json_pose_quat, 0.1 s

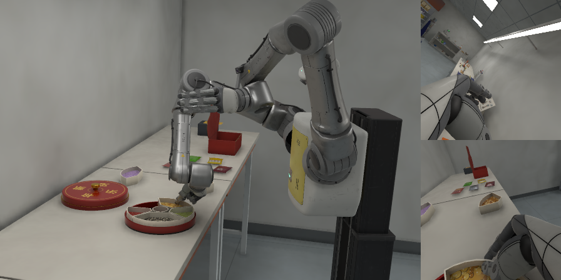R 495 -206 40, 59 -34 -73, -59 -80 -11, 0, tips 17 41 133, 18 58 136, 7 49 68, -11 47 60. L 490 226 478, 99 -2 -13, -4 -99 -14, 104, tips 9 10 133, 25 -112 135, 6 -113 135, -11 -113 131. Base. Camera 487 1536 670, -5 -97 -22, -100 4 4
{"right": {"position": [0.495, -0.206, 0.040], "rotation": [0.066, 0.878, -0.307, 0.362], "gripper": 0.000, "thumb": [0.017, 0.041, 0.133], "index": [0.018, 0.058, 0.136], "middle": [0.007, 0.049, 0.068], "ring": [-0.011, 0.047, 0.060]}, "left": {"position": [0.490, 0.226, 0.478], "rotation": [0.039, -0.749, 0.063, -0.659], "gripper": 0.104, "thumb": [0.009, 0.010, 0.133], "index": [0.025, -0.112, 0.135], "middle": [0.006, -0.113, 0.135], "ring": [-0.011, -0.113, 0.131]}, "base": [0.000, 0.000, 0.000]}

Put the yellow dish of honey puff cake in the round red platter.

{"right": {"gripper": 0.004, "thumb": [0.016, 0.035, 0.133], "index": [0.017, 0.066, 0.135], "middle": [0.007, 0.048, 0.071], "ring": [-0.011, 0.045, 0.063]}, "left": {"rotation": [0.040, -0.749, 0.063, -0.659]}}
